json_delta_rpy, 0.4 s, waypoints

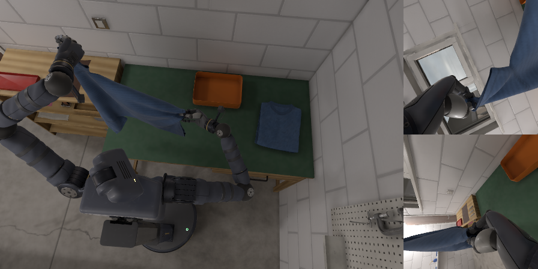R 446 -172 1289, -4 99 16, 80 13 -58, 0, tips 11 44 123, 21 47 124, 3 50 127, -13 47 122, -27 49 110. L 493 227 1659, 58 75 -31, -79 61 1, 0, tips 16 -43 124, 22 -54 127, 4 -47 125, -13 -47 121, -27 -49 110. Base. Camera -73 -303 2361, 36 2 -93, 7 -100 0

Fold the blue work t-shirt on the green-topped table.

{"right": {"position": {"x": 0.9, "y": -4.1, "z": 43.9}, "rotation": {"roll": -6.3, "pitch": -11.1, "yaw": -3.2}, "thumb": {"thumb_x": 10.4, "thumb_y": 38.6, "thumb_z": -24.8}, "index": {"index_x": -4.2, "index_y": -23.1, "index_z": -13.4}, "middle": {"middle_x": 2.7, "middle_y": -15.8, "middle_z": -8.8}, "ring": {"ring_x": 0.0, "ring_y": 0.3, "ring_z": -0.1}, "little": {"little_x": -0.4, "little_y": 0.4, "little_z": 0.0}}, "left": {"position": {"x": -14.4, "y": 32.0, "z": -7.1}, "rotation": {"roll": -0.4, "pitch": 0.2, "yaw": -1.9}, "thumb": {"thumb_x": 5.7, "thumb_y": -39.8, "thumb_z": -26.4}, "index": {"index_x": -4.2, "index_y": 30.8, "index_z": -15.8}, "middle": {"middle_x": 1.9, "middle_y": 12.5, "middle_z": -7.9}, "ring": {"ring_x": 0.0, "ring_y": 0.1, "ring_z": 0.0}}, "base": {"forward": -0.4, "left": 0.0, "turn_left": -0.1}}
